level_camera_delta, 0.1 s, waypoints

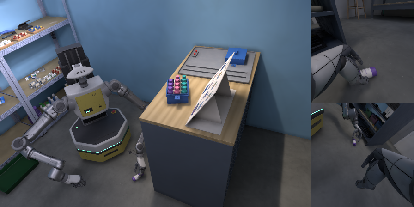R -727 1462 921, 0 100 0, 99 0 16, 31, tips 13 18 134, 16 83 135, 7 47 80, -11 44 71. L -330 1640 1110, -42 86 -29, -57 0 82, 30, tips 13 -19 134, 16 -83 136, 7 -47 80, -11 -43 71. Base. Camera 1700, -7 62 78, 99 11 0

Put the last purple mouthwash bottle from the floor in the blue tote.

R500500500500499500500t500500500m500501499r500500499 L502504502500500500499t500500500i500500500m500500500r500500500 B500500500
